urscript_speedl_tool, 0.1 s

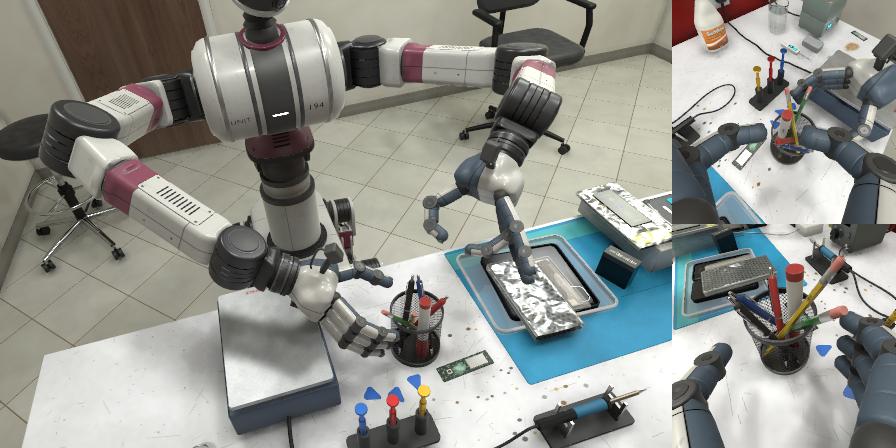R 24 571 445, 88 47 -9, -10 -1 -99, 99, tips 0 -59 145, 23 58 147, 0 57 147, -23 58 147. L 126 462 461, -54 52 -66, -79 -4 61, 27, tips 0 23 129, 23 -102 129, 0 -22 130, -23 -101 131. Camera 670, -5 66 75, 100 8 0

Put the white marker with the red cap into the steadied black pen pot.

speedl(in_tool([0.043, 0.011, -0.169, 0.00, 0.00, 0.00]), a=5) # right
rq_move(53) # right
set_thumb([0.000, 0.000, 0.000]) # right
set_index([0.000, 0.000, 0.000]) # right
set_middle([0.000, 0.000, 0.000]) # right
set_ring([0.000, 0.000, 0.000]) # right
speedl(in_tool([0.064, 0.004, -0.064, 0.00, 0.00, 0.00]), a=5) # left
rq_move(200) # left
set_thumb([0.000, 0.000, 0.000]) # left
set_index([0.000, 0.000, 0.000]) # left
set_middle([0.000, 0.000, 0.000]) # left
set_ring([0.000, 0.000, 0.000]) # left
